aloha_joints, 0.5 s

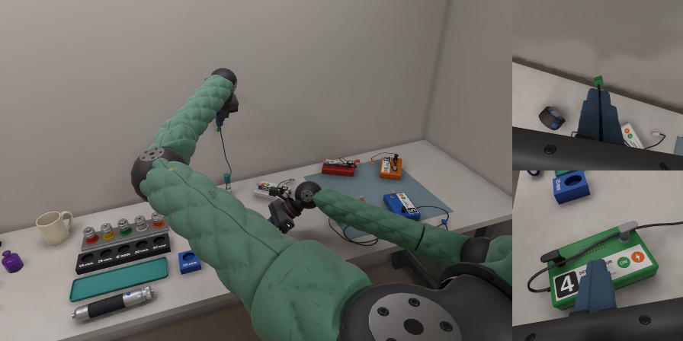R joints 39 9 -50 84 69 -58 138, 790 231 43, 7 82 -57, 100 -9 0, 0. L joints 87 28 -83 58 64 -70 -142, 1131 263 301, 50 9 -86, 10 -99 -5, 1. Torso joints 737. Camera -66 406 845, 82 -18 -54, -26 -96 -8
[1.523, 0.484, -1.454, 1.018, 1.123, -1.224, -2.475, 0.01, 0.686, 0.163, -0.881, 1.473, 1.212, -1.013, 2.415, 0.00, 0.737]

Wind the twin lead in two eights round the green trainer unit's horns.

[1.626, 0.467, -1.434, 0.986, 1.177, -1.318, -2.523, 0.00, 0.687, 0.162, -0.889, 1.465, 1.204, -1.019, 2.420, 0.00, 0.736]
